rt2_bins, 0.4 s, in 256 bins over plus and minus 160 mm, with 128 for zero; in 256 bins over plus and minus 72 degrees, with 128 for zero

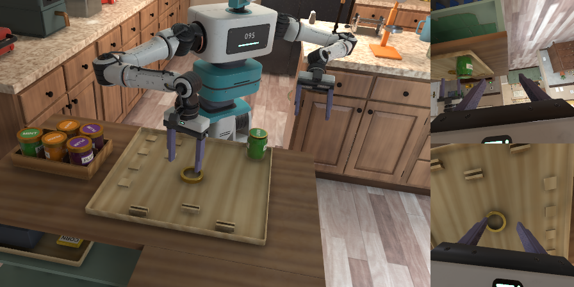R 399 -429 960, 0 0 -100, -90 -43 0, 84. L 477 36 1049, 60 -65 -47, 73 68 0, 95. Base. Camera 1176 -938 1636, -66 52 -54, 58 81 8

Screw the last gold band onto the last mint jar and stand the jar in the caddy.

0 138 141 125 128 128 141 87 128 128 128 128 128 128 67 128 128 128
